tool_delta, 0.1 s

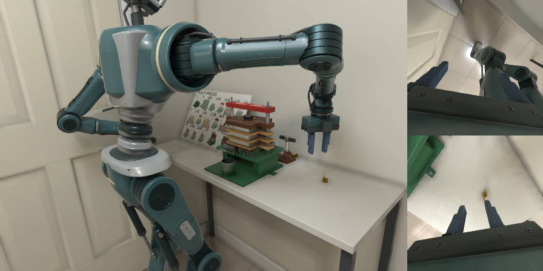R 375 347 856, -1 100 4, 99 0 16, 40. L -299 523 1143, 4 99 -10, 83 -9 -55, 110. Base. Camera 1239, -2 30 95, 100 7 0

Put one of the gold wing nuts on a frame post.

R490518542500496496500 L500500500500500500500 B500500500
